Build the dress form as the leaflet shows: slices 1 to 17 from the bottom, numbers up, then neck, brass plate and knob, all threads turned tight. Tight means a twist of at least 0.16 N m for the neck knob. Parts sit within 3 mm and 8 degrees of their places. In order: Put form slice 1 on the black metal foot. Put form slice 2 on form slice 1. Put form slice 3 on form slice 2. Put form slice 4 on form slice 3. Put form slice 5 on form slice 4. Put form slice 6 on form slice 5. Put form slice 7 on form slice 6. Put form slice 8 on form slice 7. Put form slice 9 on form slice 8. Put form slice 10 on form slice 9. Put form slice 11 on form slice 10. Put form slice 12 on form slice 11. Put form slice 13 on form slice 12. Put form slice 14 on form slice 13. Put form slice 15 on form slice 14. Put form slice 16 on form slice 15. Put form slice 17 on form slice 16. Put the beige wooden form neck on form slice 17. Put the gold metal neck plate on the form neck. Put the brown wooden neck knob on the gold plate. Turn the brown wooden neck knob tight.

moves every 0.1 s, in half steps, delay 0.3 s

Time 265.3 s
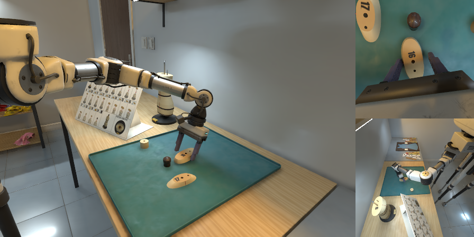C522 R509610422468590471422492562068e439537438

R500500502481498511500
hold
hold
R500500500
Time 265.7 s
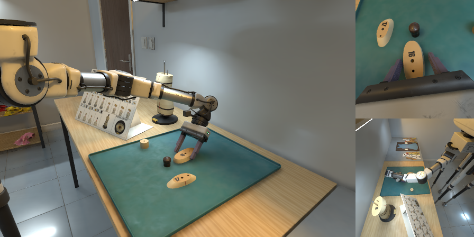C522 R508611421457571445421500562068e449544433

R500500500500502500500
R502504498500508500500e514492497
R502506498500514500500e522486495
R502504498
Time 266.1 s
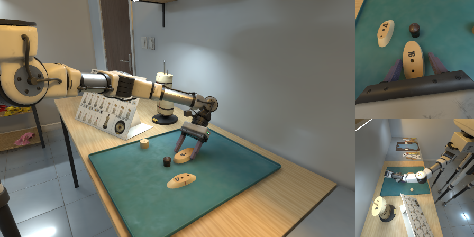C522 R508610421456571445422500562068e449544433

R502502500500504500500
hold
R500502500500500500483
hold
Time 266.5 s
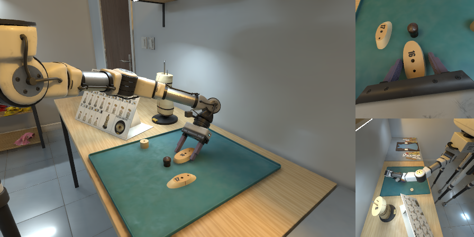C522 R509611421453571448426500567068e452543432

hold
hold
hold
hold
hold
